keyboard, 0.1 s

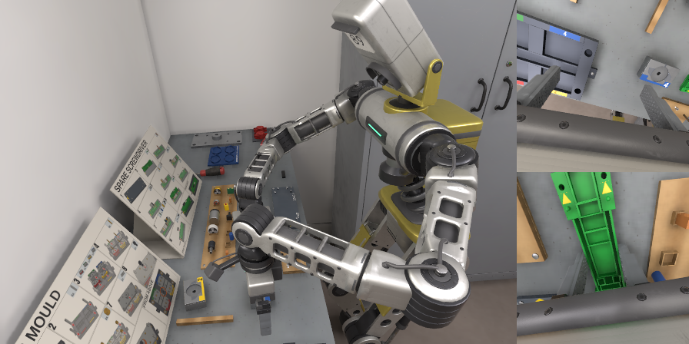R -60 744 792, 1 100 0, -98 1 -18, 42. L -35 606 468, 0 100 0, -14 0 99, 110. Base. Camera 758, -4 52 85, 100 7 0

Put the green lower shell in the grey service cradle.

R> r9 x4
